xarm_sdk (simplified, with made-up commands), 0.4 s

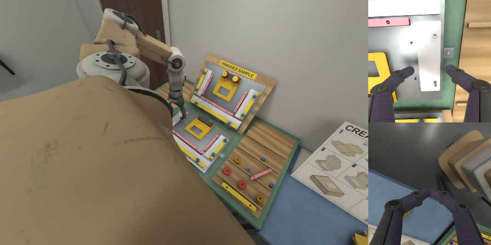R 289 -299 147, 0 0 -100, -76 65 0, 0, tips 0 -8 145, 0 6 146. L 217 555 47, -3 -1 -100, -42 91 1, 53, tips 0 35 146, 0 -35 146. Base. Head 66 52. Camera 46 70 634, 25 56 -79, 91 -41 0
right.set_servo_cartesian([289.1, -299.0, 147.4, -179.8, 0.1, -130.9])
right.set_gripper_position(0)
right.move_thumb(0.0, -7.7, 144.9)
right.move_index(0.0, 5.8, 145.7)
left.set_servo_cartesian([217.2, 555.4, 46.9, 179.6, -1.5, -155.4])
left.set_gripper_position(359)
left.move_thumb(0.0, 35.4, 146.1)
left.move_index(0.0, -34.5, 146.1)
base.move(0.0, 0.0, 0.0)
head.move(66.0, 52.0)

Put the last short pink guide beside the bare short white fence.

right.set_servo_cartesian([288.6, -299.0, 147.6, -179.8, 0.1, -130.9])
right.move_thumb(0.0, -5.5, 144.0)
right.move_index(0.0, 2.2, 144.4)
left.set_servo_cartesian([237.8, 510.6, 77.5, 180.1, -1.7, -157.5])
left.set_gripper_position(178)
left.move_thumb(0.0, 18.7, 143.7)
left.move_index(0.0, -16.5, 143.3)
base.move(0.0, -0.1, 0.0)
